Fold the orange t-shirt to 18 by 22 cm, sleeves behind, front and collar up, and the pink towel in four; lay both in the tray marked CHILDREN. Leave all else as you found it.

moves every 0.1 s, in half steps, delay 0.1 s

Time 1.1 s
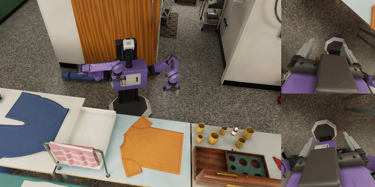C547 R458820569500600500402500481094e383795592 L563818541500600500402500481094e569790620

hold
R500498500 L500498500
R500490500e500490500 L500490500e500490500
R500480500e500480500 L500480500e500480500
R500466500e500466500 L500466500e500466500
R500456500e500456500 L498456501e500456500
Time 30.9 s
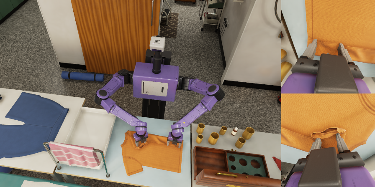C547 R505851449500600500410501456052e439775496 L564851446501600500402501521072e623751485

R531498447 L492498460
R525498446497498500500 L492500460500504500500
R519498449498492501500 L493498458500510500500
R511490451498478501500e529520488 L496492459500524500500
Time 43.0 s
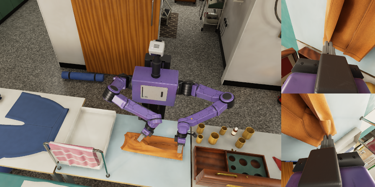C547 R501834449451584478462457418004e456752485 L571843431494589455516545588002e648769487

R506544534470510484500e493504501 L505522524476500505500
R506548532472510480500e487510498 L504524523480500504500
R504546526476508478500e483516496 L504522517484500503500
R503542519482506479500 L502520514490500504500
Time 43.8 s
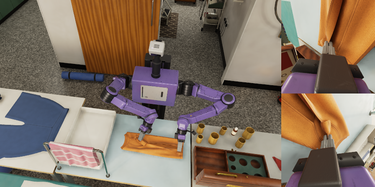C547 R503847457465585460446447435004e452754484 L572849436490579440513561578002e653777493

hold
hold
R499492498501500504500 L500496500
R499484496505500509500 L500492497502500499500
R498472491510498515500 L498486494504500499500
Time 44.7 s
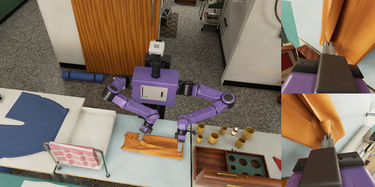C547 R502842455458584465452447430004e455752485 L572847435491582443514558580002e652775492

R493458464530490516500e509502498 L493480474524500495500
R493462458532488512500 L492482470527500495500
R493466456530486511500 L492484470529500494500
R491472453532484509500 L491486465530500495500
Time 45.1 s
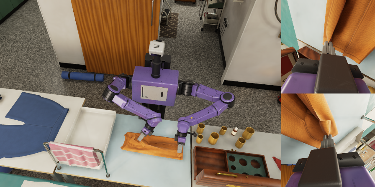C547 R501834449452585478461456419004e456752485 L571843431494589454515546587002e648770488

R489476451532484507500 L491490465532502494500
R489480448532484504500 L493494464530502495500
R491484447531482502500e510532484 L491496463530502495500
R491490444531480502500e513538481 L491498463530500495500
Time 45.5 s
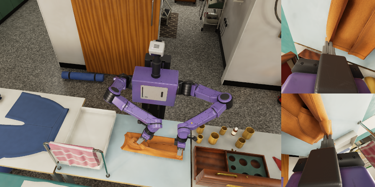C547 R500830441450586490471472409004e457754483 L570842425497596471518529594002e641765481

R490494443530480501500 L491502463527500495500e449498457
R489500441528478499500 L490506464526500496500e450506458
R489506441526476496500 L490508464523502496500
R489512441522474494500 L491510465519502497500
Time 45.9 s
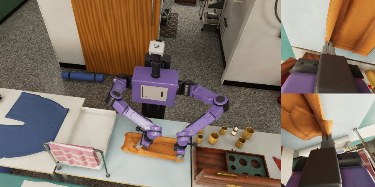C547 R498828431450587500482489402004e460761480 L569842418500599488518512598002e633764474

R489514441518474493500 L492512467516502497500
R488518447513474491500 L494514471511500498500
R491518453508476491500 L495512476507500499500
R493518464505482490500 L497512484
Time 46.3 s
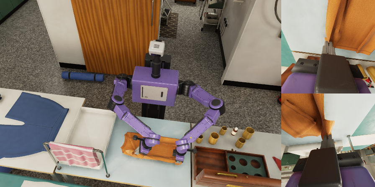C547 R496830421453588504496502400004e463768477 L567844413502600498519502598002e625765469

R496514474502486493500 L498508489
R498508486
hold
hold
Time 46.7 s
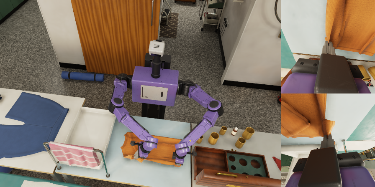C547 R495833416457590502506504400004e463772477 L567846410502600499519500598002e623766467

hold
R501496507500502503500 L500498503
R503494516498508504500e498496501 L501496507
R505490527495514507500 L502494511
R506488537494520508500 L504492517497500500500
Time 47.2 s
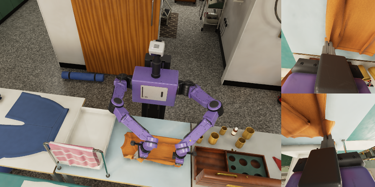C547 R495833417456590502503504400004e462772477 L567845411502600499519500598002e623766468

R508486546489524509500 L504490520493500501500
R508488552485526510500 L504490523489500502500
R509492553480526507500 L505492524484498503500
R509496553477526504500e482464513 L505494524480498504500
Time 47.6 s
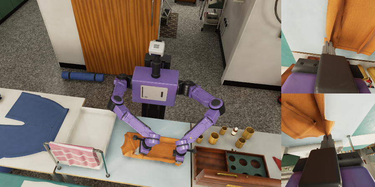C547 R497831425451587501490496401004e461765479 L567844414501600495519505598002e628764471

R508502552474524501500e479468513 L506496522476498505500
R506506550472522501500e479472513 L506498522473500505500
R507510547470520499500 L504500520470500505500
R508514543470518499500 L504502520470500505500
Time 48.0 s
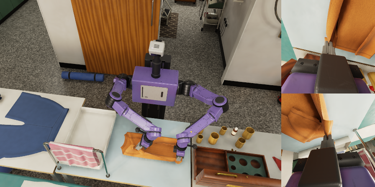C547 R498831433450586494477480405004e458760481 L568843418498598480518520596002e635764476

R508516540470518496500 L503504519471500506500e539514530
R507522539469516495500 L503506519471500506500e539520530
R506524537468516493500 L504508517471500506500e539524530
R506528534468514491500 L503508516470500505500
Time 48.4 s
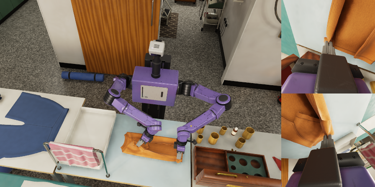C547 R500834440450585484467464413004e456756483 L569844421495593464517537592002e642767481

R506528532468514488500 L503510516471498506500
R505532530470512487500e485496505 L502512514473500505500
R505536527470512484500e483504502 L503516513476500505500
R505540524473510481500 L502516511478500506500
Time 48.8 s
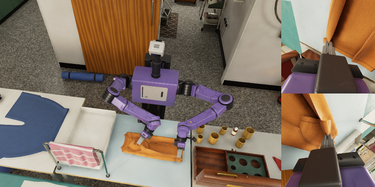C547 R500839446454584471458451424004e454755484 L570846423492586449515552584002e646771485

R503538519476508478500 L501516510484500506500
R502534514482504479500 L499514508490500504500
R502526511487502482500 L500512506494500502500
R501520507491500487500 L501508504
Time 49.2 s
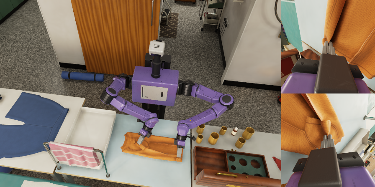C547 R501845449462584462449447433004e450757484 L570848425490580441514560579002e648773486

R501512504495500491500
hold
hold
hold
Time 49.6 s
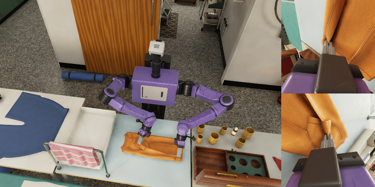C547 R501847449467585459446447435004e449758484 L570849425489580441513560579002e648774487

R505496506500500500524 L501496507500500500519
R510492512 L503490516
R518482521500502500500 L504482529500502500500
R524474527499506498500 L505474536500506497500
